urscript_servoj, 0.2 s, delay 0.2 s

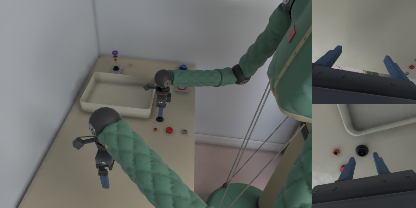R joints 8 22 -28 110 24 -105 33, 596 -171 858, 0 0 -100, 0 -100 0, 47. L joints 47 57 -54 108 68 -94 43, 716 370 1075, 0 0 -100, 0 -100 0, 110. Torso joints 916. Base. Camera 542 867 1803, 6 -75 -65, -99 -12 4
servoj([0.1374, 0.3891, -0.4817, 1.9254, 0.4215, -1.8379, 0.5844]) # right
rq_move(147) # right
servoj([0.8176, 0.9965, -0.9442, 1.8830, 1.1924, -1.6459, 0.7456]) # left
rq_move(0) # left
set_torso([0.916])
set_base([0.000, 0.000, 0.0000])

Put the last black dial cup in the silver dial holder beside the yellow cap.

servoj([0.1351, 0.3807, -0.4916, 1.9022, 0.4106, -1.8131, 0.5828]) # right
servoj([0.8177, 0.9964, -0.9443, 1.8840, 1.1922, -1.6462, 0.7465]) # left
set_base([0.000, 0.000, 0.0006])
